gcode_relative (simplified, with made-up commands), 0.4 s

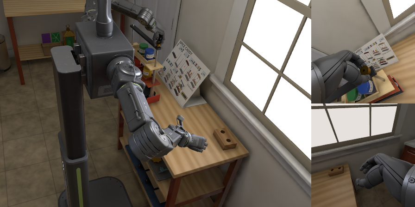R 371 -330 303, 46 54 -71, 77 -64 0, 24, tips 13 21 104, 18 58 106, 3 58 105, -11 58 103, -23 60 91. L 454 309 422, 0 0 -100, -97 -23 0, 22, tips 13 -22 104, 18 -58 105, 3 -57 105, -11 -54 102, -23 -55 92. Base. Camera -264 -1059 1240, 38 68 -63, 91 -40 11

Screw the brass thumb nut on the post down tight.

T1 G91 G1 X0.1 Y0.3 Z0.1
T2 G91 G1 X-0.7 Y0.4 Z-0.6 A0.1 B0.1 C-38.1 S7.5
